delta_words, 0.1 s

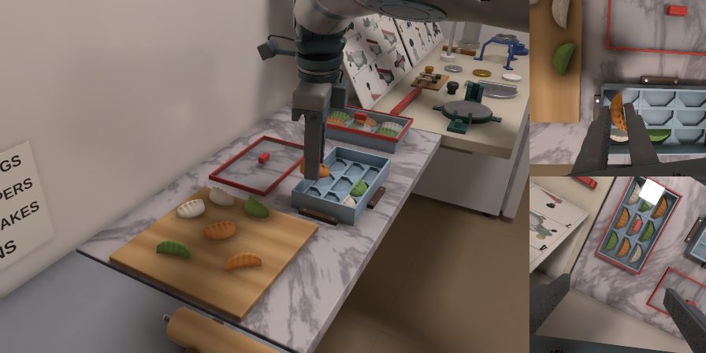R 131 248 1058, 0 100 0, -20 0 -98, 128. L 84 396 710, 2 100 7, 32 -8 95, 20. Camera 473, 0 50 86, 100 0 0

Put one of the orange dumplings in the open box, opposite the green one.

R right 0 tipaway 0 L right 12 down 1 away 21 tipaway 1 ccw 24 close 1
